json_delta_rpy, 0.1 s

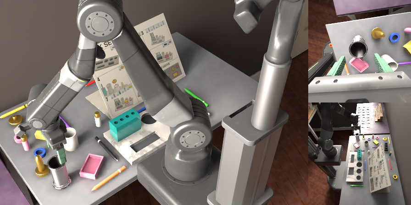R 349 309 955, 0 0 -100, 100 -4 0, 77. Base. Camera -517 577 1926, 59 -45 -67, -62 -78 -2

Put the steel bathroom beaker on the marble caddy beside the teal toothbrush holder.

{"arm": {"position": {"x": -0.4, "y": 2.8, "z": -1.4}}}
